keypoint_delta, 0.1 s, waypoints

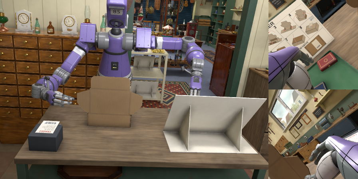R -292 488 1157, 98 17 3, 6 -17 -98, 35, tips 15 22 125, 24 72 125, 6 72 125, -10 40 66. L 373 513 1333, 0 100 -2, 14 2 99, 96, tips 15 12 123, 24 -104 125, 6 -106 125, -10 -40 66. Base. Camera 630, 2 33 94, 100 -7 0

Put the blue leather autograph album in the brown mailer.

R500499501500504504500502495t500500500i500500500m500500499r500499500 L533539506502499500500499500t500500500i500498500m500501500r500499499 B500500500
